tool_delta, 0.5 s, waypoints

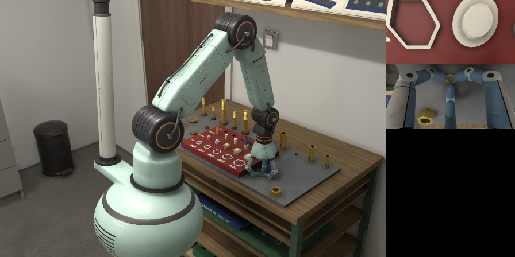R 239 850 1321, 1 100 1, 98 -1 20, 18, tips 0 -17 132, 15 8 132, -14 8 132. Base. Camera 1681, -1 44 90, 100 3 0

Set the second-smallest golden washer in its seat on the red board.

R513494468501499496485t500502499i495498497m504498497
